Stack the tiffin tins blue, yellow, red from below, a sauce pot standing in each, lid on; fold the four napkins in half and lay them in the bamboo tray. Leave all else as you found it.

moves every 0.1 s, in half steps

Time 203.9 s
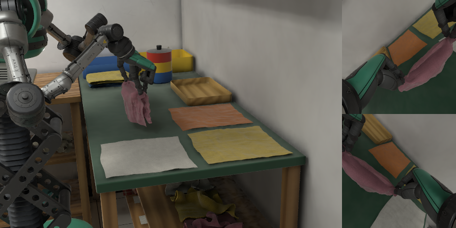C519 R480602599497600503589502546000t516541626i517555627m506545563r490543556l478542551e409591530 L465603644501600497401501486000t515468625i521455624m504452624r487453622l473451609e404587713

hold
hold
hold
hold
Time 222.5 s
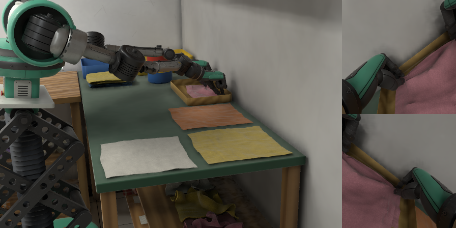C519 R551635699537592513586461532000t516541626i517554626m506545563r490543556l478542551e467583615 L540635746539592506409539488000t515468624i521455624m504452624r487453622l473451609e419585722

Re502494504
hold
hold
R497498498t500513496i501487496r499500501 L498498499i499503499m501501500r500499500l499499500
R497496498t499504498i500495498m500499504r500498504l501499503 L496496499t501495498i500495501m500495500r500493501l499495500
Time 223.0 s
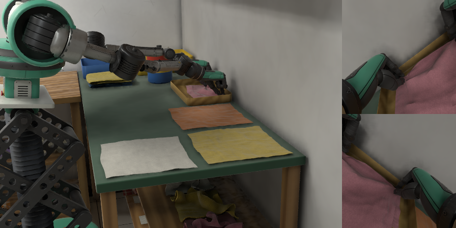C519 R551635699537592513586461532000t516541626i517554626m506545563r490543556l478542551e467582615 L540635745539592506409539488000t515468624i521455624m504452625r487453622l473451609e419585722

R497494498t499493499i499506499m500498507r500496505e509494491 L496496499502500501500t500501500i500485502m500487501r499485500l499487501
R495494497t499488498i498512499m500499506r500498508l501498507 L496496499t500505500i500482502m500488500r500483500l500485500
R494496498499500502500t499487499i498514499m500500506r500499506l500499504 L496494499i500483500m500488501
R494496498t500491500i499509500m500500505 L494494498l501494499
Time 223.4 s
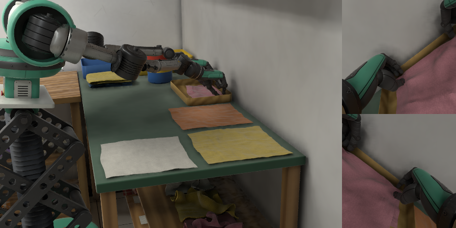C519 R550634699537592513586461532008t515531624i515563625m506544570r490540564l479539557e468582613 L539634745538592506409539488017t515470624i521438626m504439625r487436622l472436610e418585723

R496494499t500497500i500503500r500500502l500500502 L494494498i500496499l500495500
R494494498 L494496498499500502500i500499500l500497500
R494496498i500499500m500500501r500500501 L496496499
R494496498t500499500i500501500l500500501 L496494499t500501500i500499500m500498499r500498500l500498500
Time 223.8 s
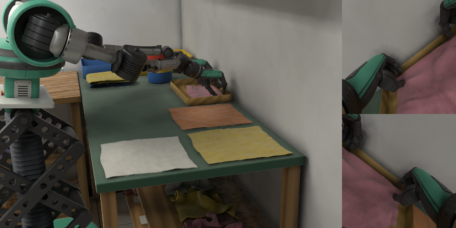C519 R549633699536592512586462532012t515528624i515566625m506543574r490540566l479539559e469582611 L538633745537593506408538488023t515472624i521434625m504435626r487434622l472432609e416585724

R494490498500500503500 L494488498m500498500
R492482497t500497500i500502500 L491482499500500503500t500503500i500498500m500497500r500497500l500497500
R490472497499500504500i500502500 L488472496499500504500i500498500
R486466495499500504500t500497500i500502500 L486466495499500504500t500503500i500497500m500497500r500497500l500497500e484488523
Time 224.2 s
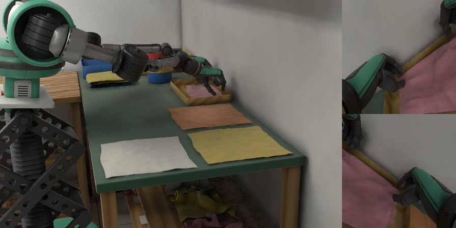C519 R548630698534593512587463532015t515525624i515568625m506543574r490540566l478539559e470582609 L536630745536593506408536488027t515474624i521432625m504432625r487431622l472429609e414585727

R483462493498500506500t500497500i500503500 L483464493498500506500t500503500i500497500m500497500r500497500l500497500e483488524
R481464489498500506500 L481464492498500506500
R481466489497500508500t500497500i499504500 L480464486497502508500t500504500i500497500m500497500r500497500l500497500
R480466486497500508500 L480466483499502509500
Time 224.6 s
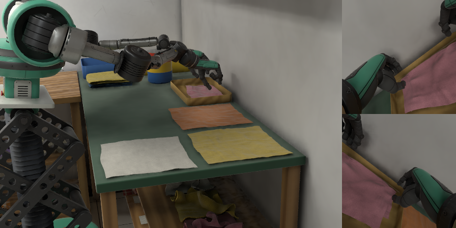C519 R544623696530595511589468533020t515523624i515571626m506543574r490540566l478539559e473581604 L533623743532595505406532487033t515477624i521429625m504429625r487428622l472426609e410584731

R482466484497500508500t500496500i499504500e515488476 L480466486499500509500t500504500i500496500m500496500r500496500l500496500
R480468486499500509500t500498500i500502500e513488478 L480468486498500506500m500498500r500498500l500498500
R482472487t500495500i500504500e510490483 L482470487498500506500t501504500i500496500m500496500r500496500l500496500
R484476488498500506500t500498500i500501500 L485476487498500506500i500498500m500498500r500498500
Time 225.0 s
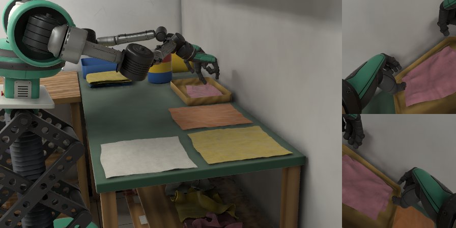C519 R540616693526596510590472533025t515519624i515575626m506543574r490540566l478539559e476579599 L529617740527596504405528487041t515481624i521425625m504425625r487425622l472423609e408582734

R490480490t500495500i500504500 L489480492498500506500t500504500i500496500m500496500r500496500l500496500
R492486494499500504500 L492488494
L495492497
hold
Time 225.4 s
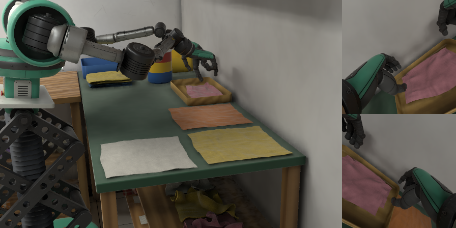C519 R538613692523597510591475533031t514515624i515579626m506543574r490540566l478539559e476578598 L527614738525597503404525487048t515485624i521421625m504421625r487421622l472419609e407581735

hold
hold
Lt500501500i500498500
Lt500507501i498492501m501510495r500506498l501501500
Lt500516501i496483501m501526480r501523488l503516498
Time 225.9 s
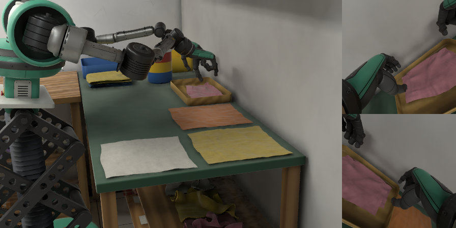C519 R538613692523597510591475533032t514515624i515579626m506543574r490540566l478539559e476578598 L527614738525597503404525487052t515489625i520416626m504427622r487424621l472420609e407581735

Lt500523500i495478499m502532461r502535468l506535484
Lt500520498i496482497m502523457r503532455l506540462
Lr502516459l503525455
Ll501508470
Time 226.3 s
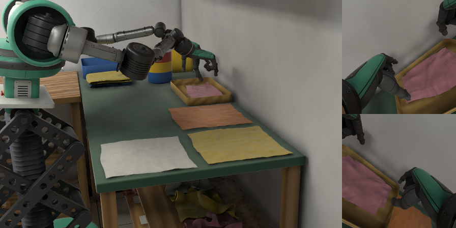C519 R538613692523597510591475533032t514515624i515579626m506543574r490540566l478539559e476578598 L527614738525597503404525487070t515511623i515397625m506456577r490461572l478463568e407581735

Lm500500496l500499486
Lm500500498r500499497l501499496
Rt501499500i500502500 Ll500499497
Rt500494501i501508501m499501511r500499505l501499501
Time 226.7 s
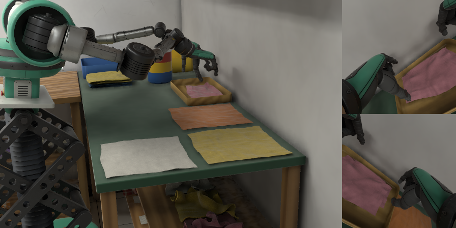C519 R538613692523597510591475533033t515514624i515580626m506543575r490540566l478539559e476578598 L527614738525597503404525487070t515512623i515397625m506456574r490460566l479461560e407581735

Rt500484501i503514501m498512532r499501525l502497513 Ll500500499
Rt500478499i505521499m498541547r497526550l499509538
Rt501480498i505519498m498554539r497554549l493541547
Rm500545518r498564528l491565528
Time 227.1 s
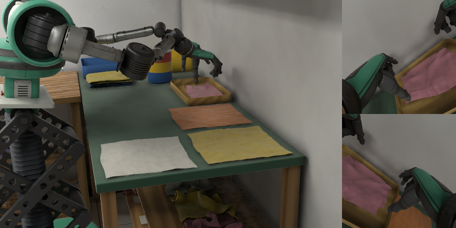C519 R538613692523597510591475533090t515491624i520603625m504587626r487575621l475561607e476578598 L527614738525597503404525487070t515512623i515397625m506456574r490460566l478461559e407581735

Rm500524502r500543506
Rm500513499r501517498l499528494
Rr500506499l501509496
R500498493t500501500i500499500m500503500r500502500 L501500496t501499500i500499499
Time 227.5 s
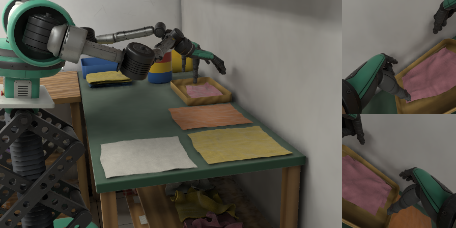C519 R538613692523597510591475533096t515488623i521606624m504606625r488605622l472603603e476578598 L527614738525597503404525487070t515512623i515397625m506456574r490460566l478461559e407581735

R499498480499498502500l500501499 L502500487499502502500
R501500461t500504501i500497501r500497500l500499501 L503502475499504504500t500496501i500501500
R499500446499498504500t499502501m500497500 L504502466498506506500t500498501i500499500
R499500436498498506500t499504501i500496501m500495500r500496500l500499501 L506504460500506507500t500494502i499500500
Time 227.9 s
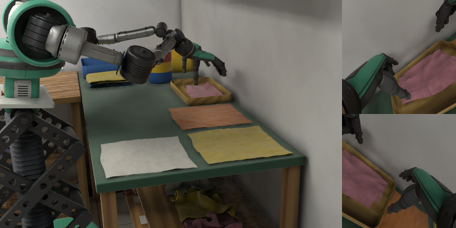C519 R538613683521597509591477534096t515491624i521603625m504603625r488603622l472602604e477579591 L527614733522598501403522490065t515509624i515401626m506456574r490460566l478461559e409581734

R499500433498498506500t500507501i500495501m500499500r500497500 L506504460500506507500t500490502i500503501m500500498r500500498l501500499
R497500434498498506500t500504500i500497500m500498500r500498500l499500500 L505504459498506506500t500495500i500502500m500501500r500500499l501500500
R497502434497500508500t500501500i501500500r500497500l500498501e503496441 L503504461497506508500t500499500m500501500
R500500434497498508500t500504501i500498500m500496500r500495500l500497502 L505504459497506508500t500503499i500497499m500500501r500500501l500500501
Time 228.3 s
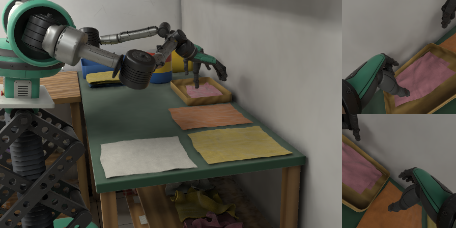C519 R537614670517598508592482535090t515495624i521599625m504601625r488599622l472598605e478580578 L528616725517599499402516494057t515503625i515406627m506457574r490460565l479461559e412581731

R500500434498498506500t500502500i500498500m500498500r500498500l500498501 L506504460498506506500t500499499i500497498
R500500434498498506500t500504500i500496500m500495500r500495500l500496502 L506504460498506506500i500497498
R499500436498498506500i500496500m500495500r500496500 L505502459500506507500t500496500
R500500434498498506500t500503500i500496500m500495500r500495500 L505504459500506507500t500495500i500502498
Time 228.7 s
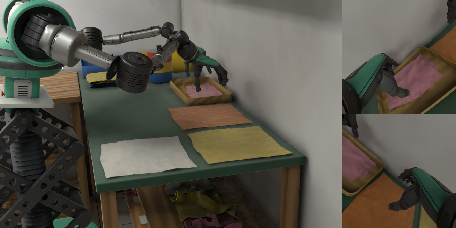C519 R537614656513599507592486537080t515500625i521594626m504595625r488594622l472594607e477580565 L529616716512599498401512498054t515500624i515407627m506457574r490460566l479461560e416581728

R500502434498498506500t500504500i500496500m500495500r500496500l500497501 L506506460498506506500i500503498
R500504434498500506500i500496500m500495500r500495500l500496502 L506508460498506506500t500495500i500495499
R501506437498500506500t500504500i500496500m500495500r500496500e487486449 L506512457500506507500t500498500i500494500
R501512437497498508500t500503500i500496500m500495500r500495500l500495501 L506516457500506507500t500493500i500504500m500500499r500500499l500500499
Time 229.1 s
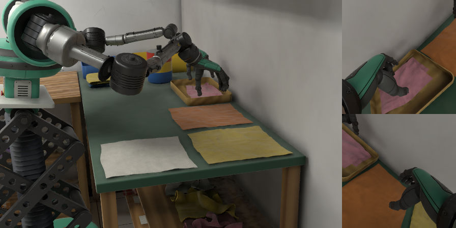C519 R537615642508599506592490538070t515504625i521589626m504589625r488589622l473589609e474578554 L530619708507600497400507502051t515496624i515403626m506456574r490460566l479461560e420580724

R502516438497498508500t500504500i500496500m500495500 L508520457500508507500t500498500i500500499m500499500r499500500l500499500
R501520440498500506500i500496500m500495500r500495500l500498500 L508526457500508507500t500496500i500503499m500500501r499500500l500499500
R504522439498500506500t500504500i500496500m500495500l499501499 L508530454500508507500t500496500i500506499m500500501r500500501l500500501
R504522442498500506500i500496500m500495500r500495500l499502498 L507528459501506506500i500511500r501500500
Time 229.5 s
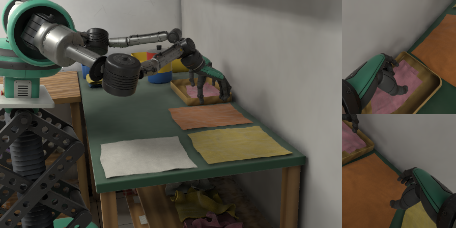C519 R538620630504600504592495539061t515508625i521584626m504583625r488583622l473583611e471576545 L532625699501600496400501507041t515490624i515411625m506456575r490460566l478461560e424581718

R501520450498500506500t500504500i500496500l499503498 L507524463499506504500t500496500i500512500
R501516461498500506500t500504500i500496500m500497500r500497500 L505518472500504503500t500497500i500505500l501500500
R501510471499500504500t500504500i500497500l500498499 L503514478500502503500t500497500i500505500
R501506481t500500499i500499500m500499500l500497500 L502510487500502503500t500497500
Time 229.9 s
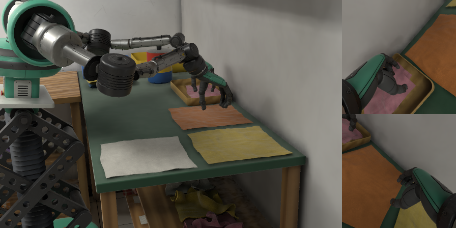C519 R538623622500600504592498539053t515512625i521580626m504580625r488580622l473583609e468575540 L533628693498600497401499510033t515487624i515420625m506456575r490460566l479461560e426581713

Rt500505500i500497500m500498500 L502504494t500499500i500503500m500500499l500500499
Rt500502500i500499500m500499500 Lt500494499i500507499m500500497r500500498l500500498
Rt500504500i500498500m500499500 Lt500499500i500501500m500500499r499500500l500500499
Rt499500500i500501500m500501500 Lm500500501
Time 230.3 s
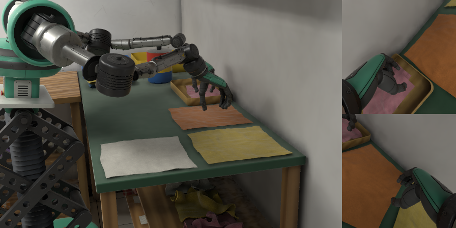C519 R538623621500600504592498539048t515515624i521578626m504578625r488580622l472582609e467575539 L533629693498600497401498511028t515483624i515424625m506456573r490460565l479461559e427581712

Rt500499500 L497502500r500500501l500500501
Rt500499500 L497506500500500497500m500500501
L497510500i500499500
L498510499
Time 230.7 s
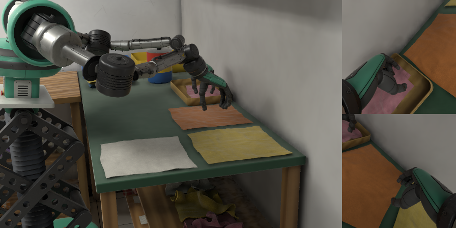C519 R538623621500600504592498539050t515514624i521579626m504579625r488580622l472582609e467575539 L533630693499600497401500511030t515484624i515422625m506456574r490460566l479461560e426582713

L498510499
L498512499500500497500
L497512500
L497512500
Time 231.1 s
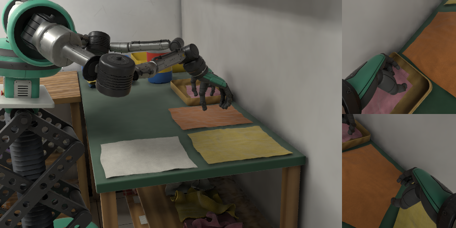C519 R538623621500600504592498539050t515514624i521579626m504579625r488580622l472582609e467575539 L532633693500600496401501511030t515484624i515422625m506456574r490460566l479461560e425583713

L499510502e498500506
L500510500e497498505
L500510500
L498510499498500499500
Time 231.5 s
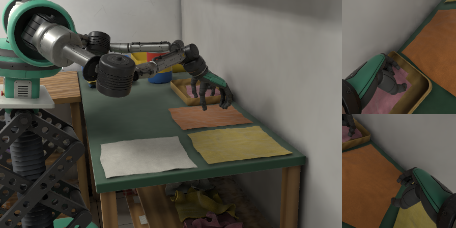C519 R538623621500600504592498539050t515514624i521579626m504579625r488580622l472582609e467575539 L532635693500600496401501511030t515484624i515422625m506456574r490460566l479461560e425583713

L498512499
L500510500
L500510500
L500510500
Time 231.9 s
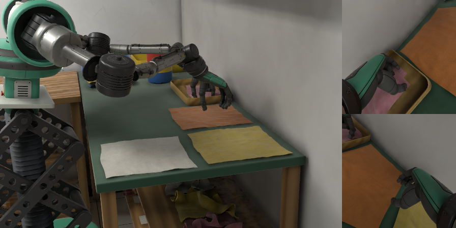C519 R538623621500600504592498539050t515514624i521579626m504579625r488580622l472582609e467575539 L532637693501600496401501511030t515485624i515422625m506456574r490460566l479461560e425584713

L500508500
L500498500
hold
hold
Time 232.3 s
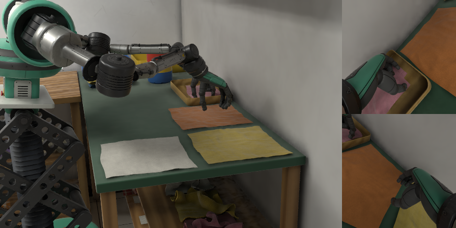C519 R538623622500600504592498539050t515514624i521579626m504579625r488580622l472582609e467575539 L532637693501600496401501511030t515485624i515422625m506456574r490460566l479461560e425584713

L499500502
hold
hold
hold
L501502498
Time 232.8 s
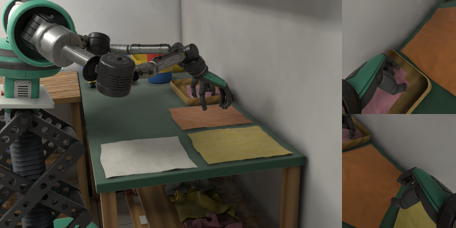C519 R538623621500600504592498539050t515514624i521579626m504579625r488580622l472582609e467575539 L532637693501600496401501511030t515485624i515422625m506456574r490460566l479461560e425584713

L500504500
hold
L500504500
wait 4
L500506500500500503500t500499500
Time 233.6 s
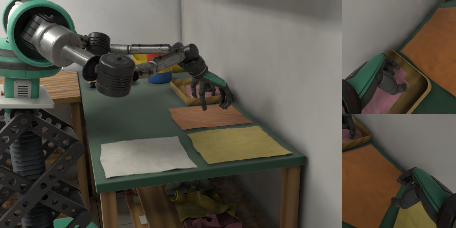C519 R538623621500600504592498539050t515514624i521579626m504579625r488580622l472582609e467575539 L533637693501600496401501511031t515485624i515422625m506456574r490460566l479461560e425584712

L500506500502500504500
L500504500
hold
hold
hold
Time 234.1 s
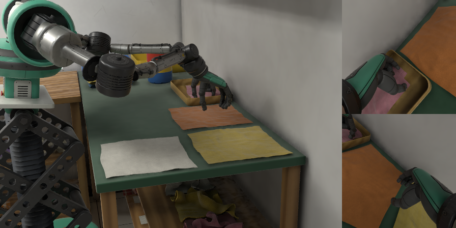C519 R538623621500600504592498539050t515514624i521579626m504579625r488580622l472582609e467575539 L533637692500600497401500511030t515485624i515422625m506456574r490460566l479461560e426584712

hold
L497506500
hold
L497506500500500500500
hold
L500508500t500495500i500506500
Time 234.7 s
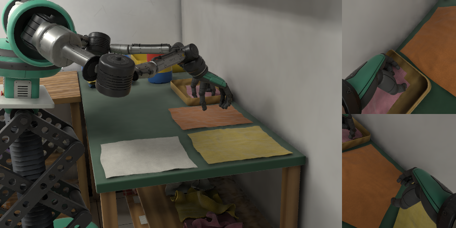C519 R538623621500600504592498539050t515514624i521579626m504579625r488580622l472582609e467575539 L532637692500600497401500511030t515484624i515422625m506456574r490460566l479461560e426584712

Lt500489500i500511500
L499506502t500488500i500512500
Lt500499500i500503500
Lt501495499i501506499m500500499r500500499l500500499
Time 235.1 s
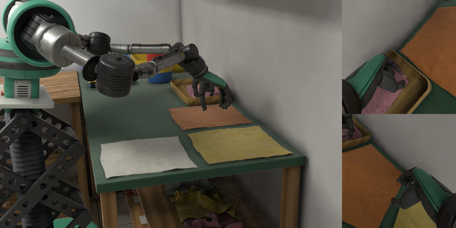C519 R538623621500600504592498539050t515514624i521579626m504579625r488580622l472582609e467575539 L533637692500600497401500511017t515476624i515431625m506456574r490460566l479461560e426584712

Lt501491498i501510498m500500497r500500497l500500497
Lt501490498i501511498l501500497
Lm500500497r500500497
L498506499t500495499i500505499m500500497r500500497l501499498
